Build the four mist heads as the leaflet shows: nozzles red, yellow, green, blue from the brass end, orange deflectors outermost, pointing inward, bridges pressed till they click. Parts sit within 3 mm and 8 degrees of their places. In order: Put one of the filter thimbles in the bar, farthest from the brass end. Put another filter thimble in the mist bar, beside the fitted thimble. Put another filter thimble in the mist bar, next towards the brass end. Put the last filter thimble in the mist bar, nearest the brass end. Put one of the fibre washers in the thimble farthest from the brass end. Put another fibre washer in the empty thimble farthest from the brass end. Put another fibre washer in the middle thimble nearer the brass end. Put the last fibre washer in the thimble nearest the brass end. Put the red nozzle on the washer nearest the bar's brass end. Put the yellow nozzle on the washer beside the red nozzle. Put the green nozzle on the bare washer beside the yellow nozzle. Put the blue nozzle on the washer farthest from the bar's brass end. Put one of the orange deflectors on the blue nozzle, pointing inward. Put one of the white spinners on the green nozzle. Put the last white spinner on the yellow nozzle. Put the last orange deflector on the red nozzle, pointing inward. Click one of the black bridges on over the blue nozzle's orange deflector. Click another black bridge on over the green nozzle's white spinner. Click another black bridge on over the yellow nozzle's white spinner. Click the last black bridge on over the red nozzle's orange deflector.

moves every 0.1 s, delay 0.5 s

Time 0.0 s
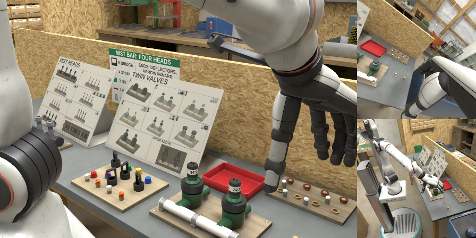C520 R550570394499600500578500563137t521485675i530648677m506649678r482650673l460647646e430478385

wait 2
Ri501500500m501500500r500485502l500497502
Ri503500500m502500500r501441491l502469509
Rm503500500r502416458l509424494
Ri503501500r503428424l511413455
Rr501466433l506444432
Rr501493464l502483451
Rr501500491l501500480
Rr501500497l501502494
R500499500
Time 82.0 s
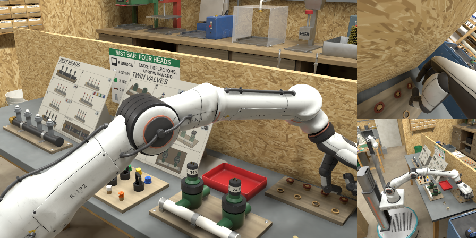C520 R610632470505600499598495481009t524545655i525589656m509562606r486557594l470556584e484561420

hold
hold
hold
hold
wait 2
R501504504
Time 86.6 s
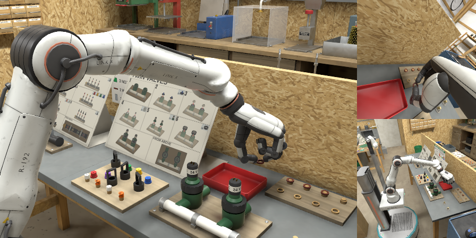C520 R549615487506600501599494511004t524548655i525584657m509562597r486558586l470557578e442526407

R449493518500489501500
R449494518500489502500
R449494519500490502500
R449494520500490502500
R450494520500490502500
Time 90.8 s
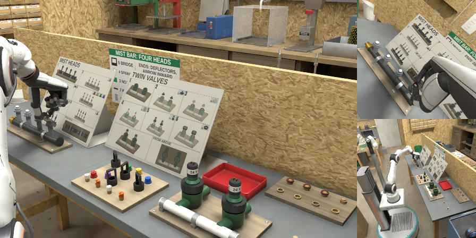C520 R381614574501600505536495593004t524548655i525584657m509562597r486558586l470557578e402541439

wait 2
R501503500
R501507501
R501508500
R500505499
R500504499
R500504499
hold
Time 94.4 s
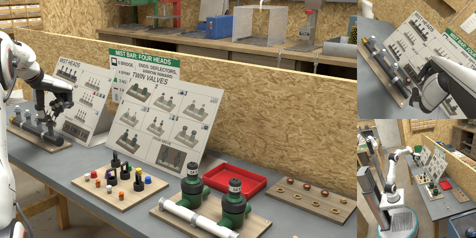C520 R389614566502600505537495593010t524545655i525589657m509561605r486557593l469555585e406534431

R544500468498512499500
R546500469499512499500
R547500469499512499500
R547500471499511499500
R548501472498512499500
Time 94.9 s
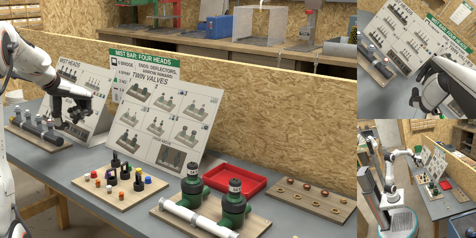C520 R414613544501600506552494586010t524545655i525589657m509561605r486557593l469555585e415523409

R548501473498512499500
R550502474499512499500
R551502475500511499500
R550501476499511499500
R551501476499512499500
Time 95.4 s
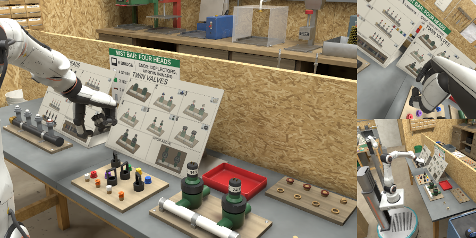C520 R438614527502600505569495573010t524545655i525589657m509561605r486557593l469555585e418520397

R551502478499512499500
R553502479499512499500
R553502481500512498500
R553502481500512498500
R554502482500512499500
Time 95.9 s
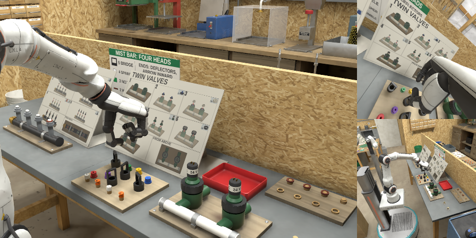C520 R465615513503600503582496556010t524545655i525589657m509561605r486557593l469555585e420519392

R554503484499512499500
R554503485499512498500
R554503485500511498500
R554503487500511498500
R554503488500512498500
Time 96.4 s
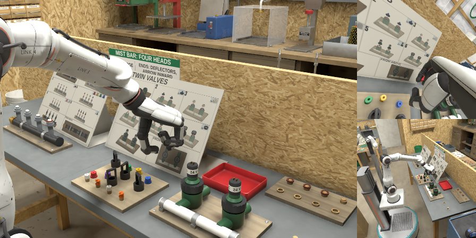C520 R493617502503600503593496537010t524545655i525589657m509561605r486557593l469555585e423520394

R555504490500512498500
R556505490500512499500
R555505492500512499500
R556505493500512498500
R557506494500511498500
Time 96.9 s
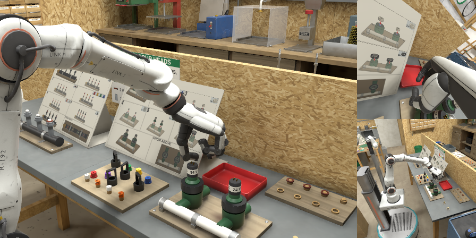C520 R522619494503600501599496517010t524545655i525589657m509561605r486557593l469555585e433523403

R555506495500510498500
R554507497500509498500
R554508499500507498500
R553510500500505498500
R549511501500503498500
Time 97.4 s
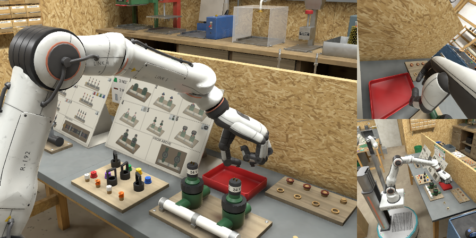C520 R552622489503600500600497495010t524545655i525589657m509561605r486557593l469555585e449531415

R537511502500502499500
R526510501
R515507502501500498500
R507505501
R502502500
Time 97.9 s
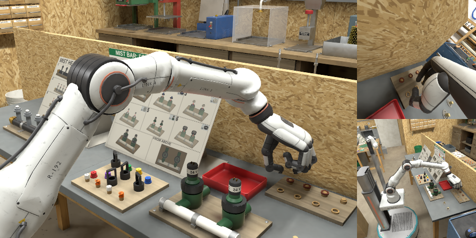C520 R581627488503600499598496482010t524545655i525589657m509561605r486557593l469555585e468547424

hold
hold
hold
hold
R499499500
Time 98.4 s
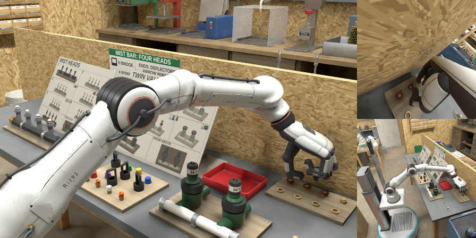C520 R591632488504600499598496481010t524545655i525589657m509561605r486557593l469555585e474554427

hold
R499499500
hold
hold
R499499499
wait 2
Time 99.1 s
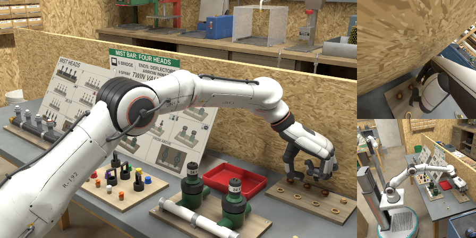C520 R591632489505600500598495481010t524545655i525589657m509561605r486557593l469555585e474554427

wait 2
R500505502
R501511503
R500512502
R500509500
R499507500
R499505500
R499502499
hold
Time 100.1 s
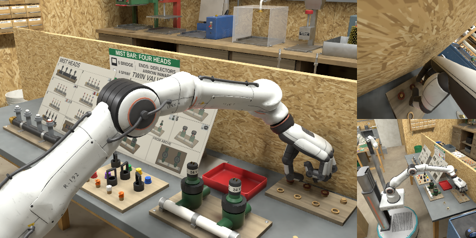C520 R591635490504600499598496481010t524545655i525589657m509561605r486557593l469555585e475556428

hold
Rt500503500i500497500
Rt500505500i501495500
Ri501495500
Rt500503500i501494500
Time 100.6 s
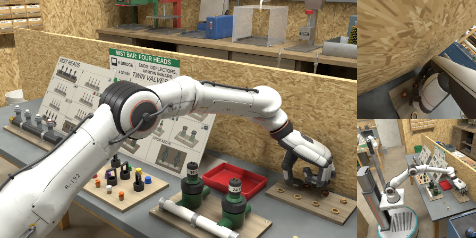C520 R591638490505600499598495481010t524545655i525589657m509561605r486557593l469555585e475556428

Rt500499500i500499499
Rt500500499i500498498m500500497r500500497l501500498
Rm500500496r500500496l501501496
Rt500502499i500497499m500500495r500500496
Rm500500496r500501496l501501497
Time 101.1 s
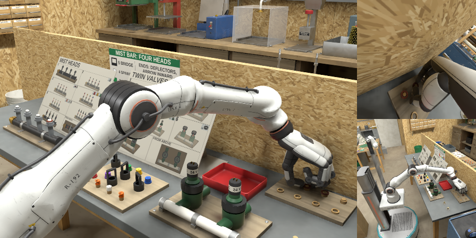C520 R591638490505600500598495481004t524548655i525585657m509562605r486557593l469555585e475556428

Ri500498500m500500496r500501497l500501497
Rr500501497
R500499500
R500495500
R497489499
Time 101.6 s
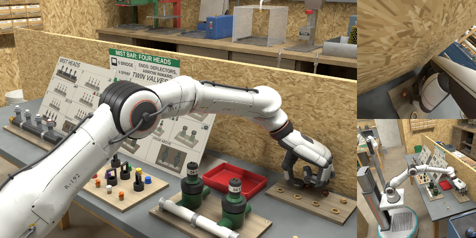C520 R591638490505600500598495481004t524548654i525584656m509562600r486557589l470556581e475556428

R486482495
R472478492
R459478492500498500500
R451481494499496500500
R447483497499494500500
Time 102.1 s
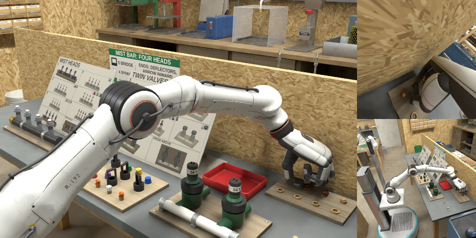C520 R591636490504600499598496481004t524548654i525584657m509562597r486558586l469557578e474556428

R446484501500492501500
R446486504500490502500
R446488506499489502500
R445489507499488501500
R445489509499488501500
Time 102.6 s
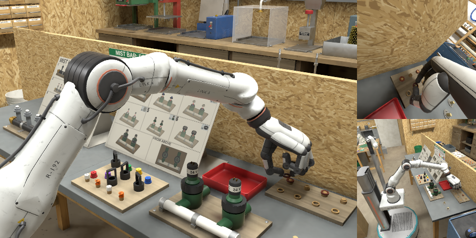C520 R569626487506600500599494486004t524548654i525584657m509562597r486558586l469557578e458537419

R446490510500488502500
R446491512500487502500
R447491513500487502500
R446491515500487502500
R446492515500487502500
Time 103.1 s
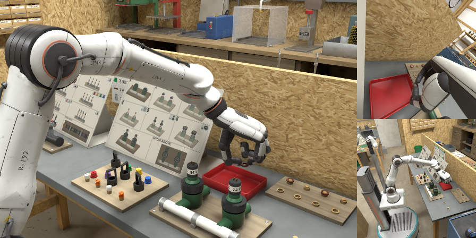C520 R540620491507600501600493507004t524548654i525584657m509562597r486558586l469557578e439525408

R448493516500488501500
R448494517500488501500
R447494519500487502500
R448494519500487502500
R449494520500487502500
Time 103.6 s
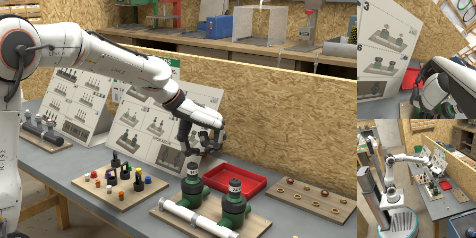C520 R511615499506600502595494530004t524548654i525584657m509562597r486558586l469557578e427521398

R447494521500487502500
R449495522500487501500
R449495523500487501500
R449495524500487502500
R450496525501487502500
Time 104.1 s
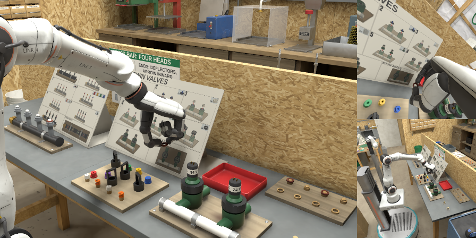C520 R483612510505600503586494551004t524548654i525584657m509562597r486558586l469557578e421520393

R450496525501487502500
R451496525500487501500
R451496526500487501500
R451497528501487502500
R452497528501487502500
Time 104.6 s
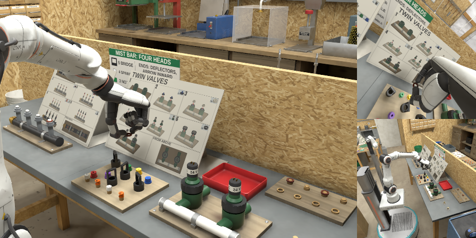C520 R455610523504600503571495570004t524548654i525584657m509562597r486558586l469557578e420520395

R452497529501488501500
R453498529501488501500
R453498530501487501500
R455499530501487501500
R455499531501487501500
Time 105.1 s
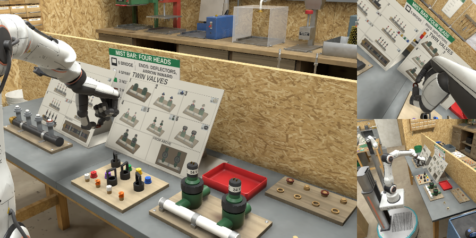C520 R429609538503600503553496585004t524548654i525584657m509562597r486558586l469557578e417522405

R454499533501487502500
R456500533501488502500
R456501534502489501500
R456502534502491501500
R458502534502493501500
